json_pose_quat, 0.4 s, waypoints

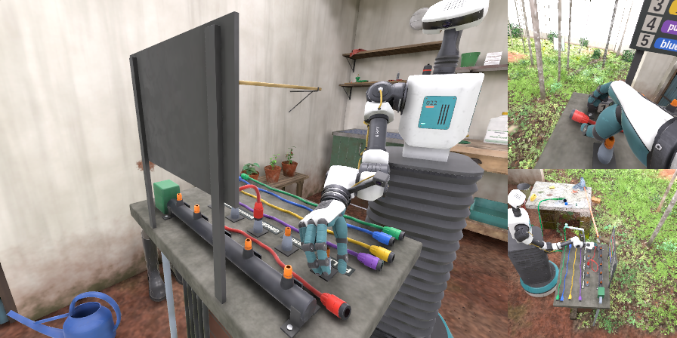R 708 -162 63, 52 35 -78, 83 -42 37, 46, tips 15 16 124, 24 77 125, 7 77 126, -10 40 66, -22 39 60. Base. Camera 1090 -98 358, -81 -51 -29, -54 84 2
{"arm": {"position": [0.708, -0.162, 0.063], "rotation": [0.007, 0.773, 0.540, 0.333], "gripper": 0.046, "thumb": [0.015, 0.016, 0.124], "index": [0.024, 0.077, 0.125], "middle": [0.007, 0.077, 0.126], "ring": [-0.010, 0.040, 0.066], "little": [-0.022, 0.039, 0.060]}, "base": [0.000, 0.000, 0.000]}

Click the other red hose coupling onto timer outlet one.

{"arm": {"position": [0.721, -0.151, 0.044], "rotation": [0.044, 0.801, 0.525, 0.284], "gripper": 0.033, "thumb": [0.015, 0.023, 0.123], "index": [0.024, 0.074, 0.124], "middle": [0.007, 0.074, 0.124], "ring": [-0.010, 0.041, 0.066], "little": [-0.021, 0.039, 0.060]}}
